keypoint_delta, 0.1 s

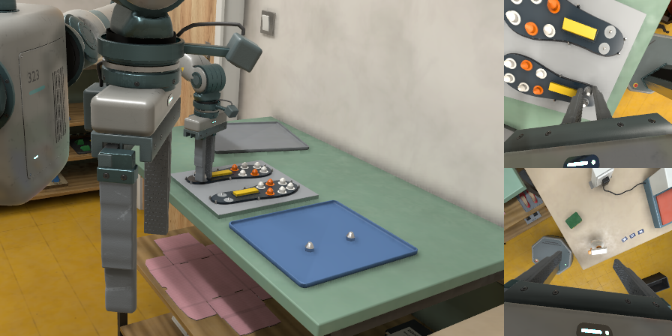R -85 274 471, 0 100 0, -5 0 -100, 128. L -89 563 1404, 0 100 1, -51 0 -86, 23. Base. Camera 595, 2 36 93, 100 -7 0

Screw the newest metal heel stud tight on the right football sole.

R500500500 L500489500516500494484500505 B500500500
